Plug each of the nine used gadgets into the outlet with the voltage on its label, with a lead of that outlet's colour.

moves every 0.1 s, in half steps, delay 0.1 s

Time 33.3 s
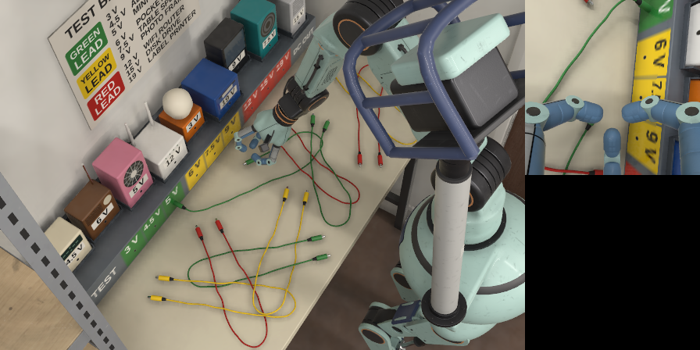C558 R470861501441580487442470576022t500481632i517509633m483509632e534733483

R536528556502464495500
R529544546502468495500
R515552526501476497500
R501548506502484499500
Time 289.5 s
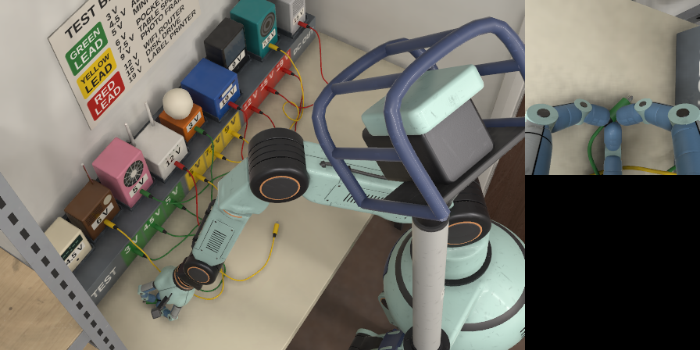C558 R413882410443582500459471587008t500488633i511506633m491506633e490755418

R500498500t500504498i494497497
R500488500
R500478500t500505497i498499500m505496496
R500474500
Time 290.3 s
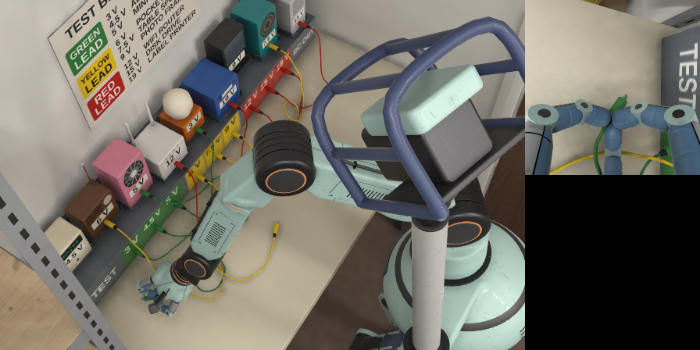C558 R413873410443582500459471587004t500489633i507504631m491506633e495748419

hold
hold
R488474499498510505500i500500501m505494495
R477450498496520511500
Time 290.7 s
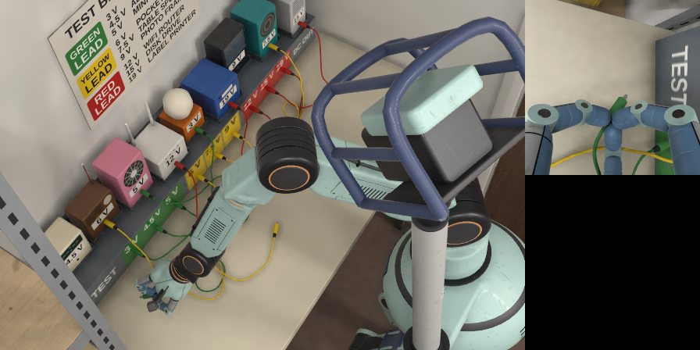C558 R413873410443582500459471587004t500489633i507504631m491506633e495748419

R471444499495526513500
R466444498495530513500
R465448497496532515500
R463452498499530516500
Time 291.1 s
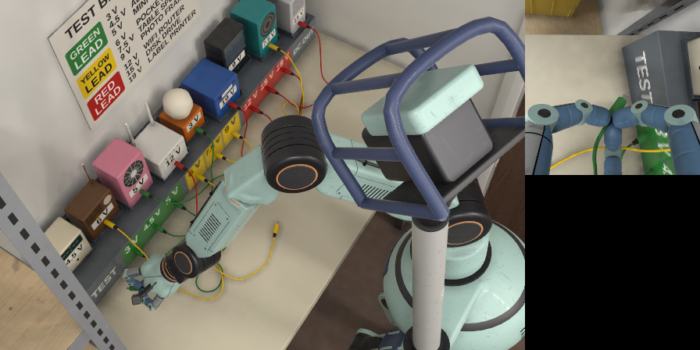C558 R407861410437577508478472593005t500489633i508505631m491506633e498744416

R458458500499530516500
R453466505499530516500
R448482512501530515500
R446502521501530515500m506493494
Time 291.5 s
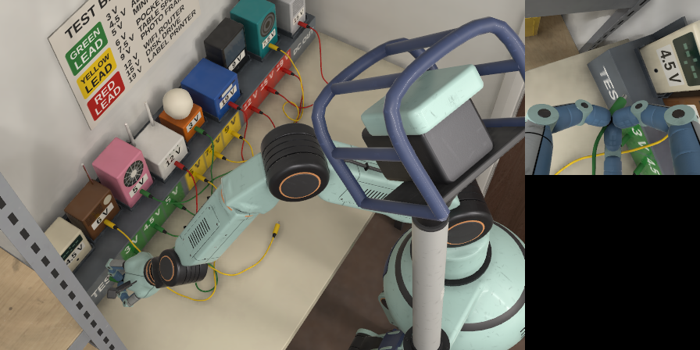C558 R398852411432569523504472596005t500489633i508505631m491506633e498745412

R447518528501528515500
R449526529502524513500t500505496i499500500
R457524527502514508500t500506497i495497496m507496495
R466518523i494496496
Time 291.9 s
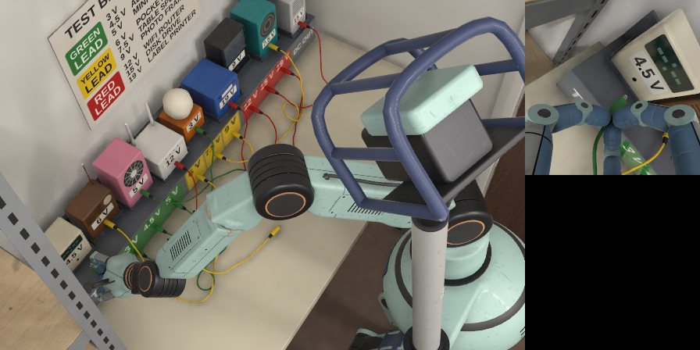C558 R386854416432563537526473593005t500489633i508505632m491505633e491756409

R482508513t500505497i495497497
Ri498498499m505496496
R500498500m506496496
R500500500
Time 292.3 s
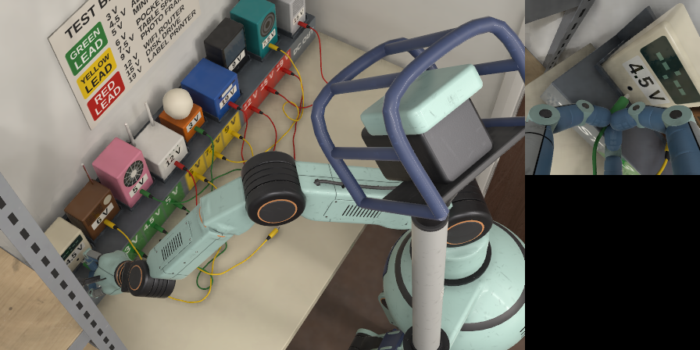C558 R382857420431561539528473592002t500490633i505503630m491506633e488761410

R498500501
R493500503497502495500
R487498504493502490500
R486500507494500492500
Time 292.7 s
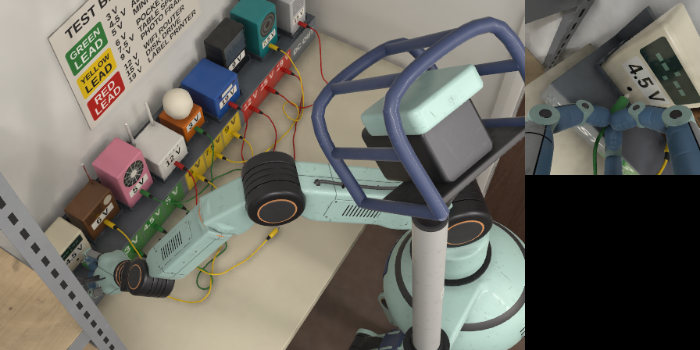C558 R381856420432563539529474592002t500490633i506503630m491506633e488761410

R489502510
R491502509
R492500506
R489498505
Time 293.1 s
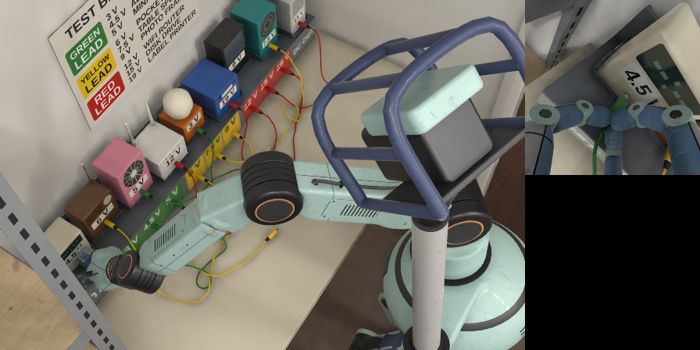C558 R378857421435566537528475593002t500490633i506503630m491506633e487763412

R486500509t500505497i497499499m506495495
R485500511i497498499m507495495
R485500511t500506496i496498498m508495494
R487500511
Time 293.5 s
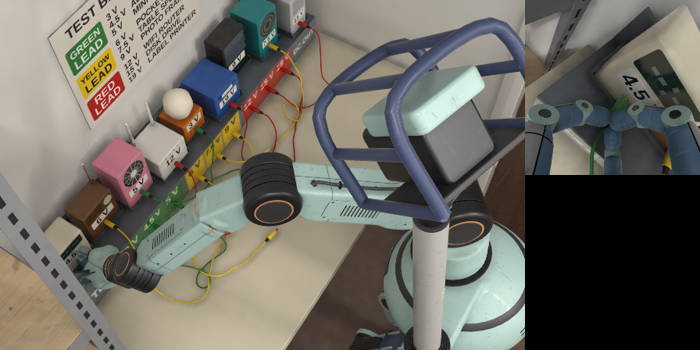C558 R377857422435566537527475593002t500489633i505503630m491506633e486764412

R494500505
R499500503
R505500497
hold
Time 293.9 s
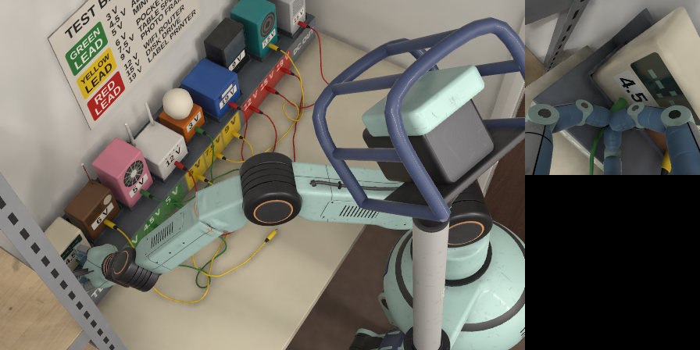C558 R376857423435566537528475593002t500489633i505503630m490506633e486764412

Rt500506497i498499499m507495495
Rt500505497m506496495
hold
Rm506495495
hold
R503500496
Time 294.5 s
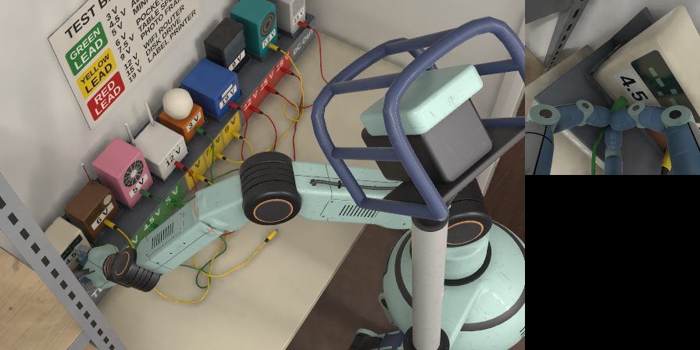C558 R377857422435566537528475593002t500490633i505503630m491506633e487764412

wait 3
Ri499499499
Rt500500498i502501501m502498497
R502500499t500494500i508504502m496501499
Rt500491500i511506503m493503500
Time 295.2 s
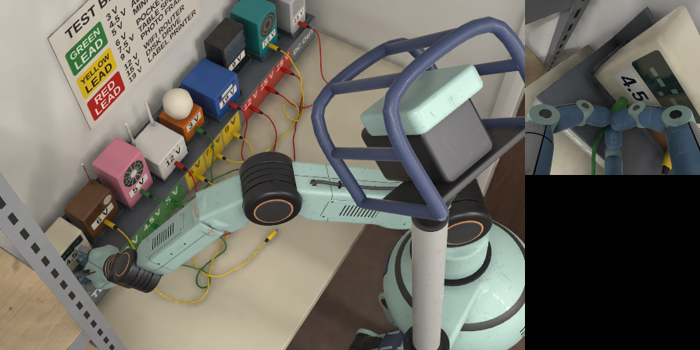C558 R377857422435566537528475593003t500490632i506504630m491506633e487764412

Rt500491500m492504500
Rt500496500m494503500
Rm497501500
Rm499500500
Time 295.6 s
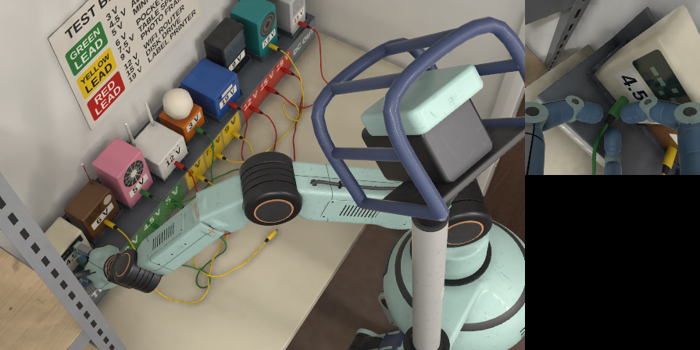C558 R377857422435566537528475593022t500481633i516509633m483510632e487764412

hold
R504498498
R505496496
R508490494
R512482492
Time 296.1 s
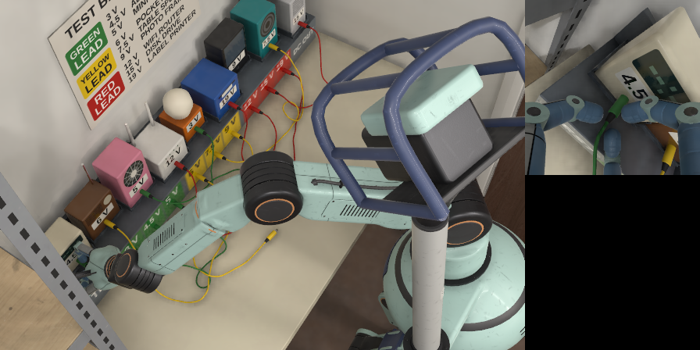C558 R378856421435566537528475593022t500481633i516509633m483510632e487763412

R519470489
R529464486500502500500
R548472484499508498500
R565484482500514496500
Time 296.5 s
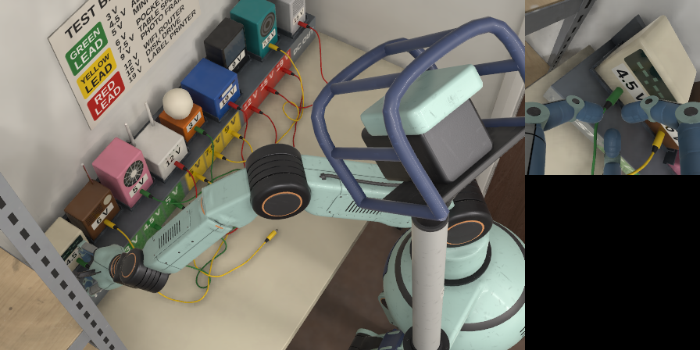C558 R385849418436566538530475592022t500481633i516509633m483510632e492754410

R575486480500526496500
R582486481499534494500
R584490486498538492500
R582496494498538492500
